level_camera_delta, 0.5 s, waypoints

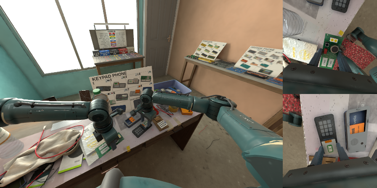R 27 496 378, -1 100 0, -71 -1 70, 41. L -142 440 223, 0 100 -1, 68 -1 -74, 49. Base. Head -14 36. Camera 531, 0 59 81, 100 0 0

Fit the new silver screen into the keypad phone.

R500506498500505501496 L500500500500500500495 B500500500
